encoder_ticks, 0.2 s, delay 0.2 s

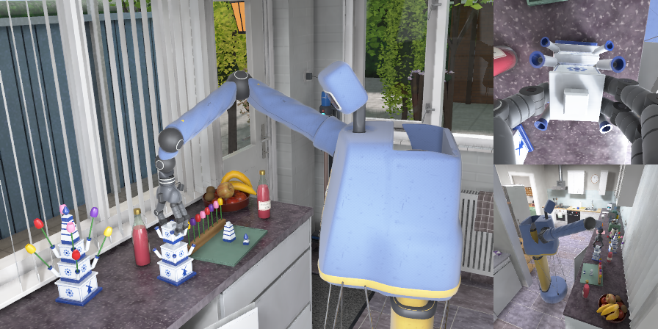R joints 117 19 -118 101 -67 22 11, 762 -31 1155, -1 0 -100, -93 36 1, 51, tips 0 -38 176, 15 36 178, -15 36 178. Torso joints 816. Base. Camera -47 1626 1950, 27 -92 -29, -96 -27 -5
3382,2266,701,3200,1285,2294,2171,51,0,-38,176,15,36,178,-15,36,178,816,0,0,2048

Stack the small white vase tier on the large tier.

3374,2267,700,3201,1288,2285,2172,36,0,-23,173,15,24,175,-15,24,176,816,0,0,2048
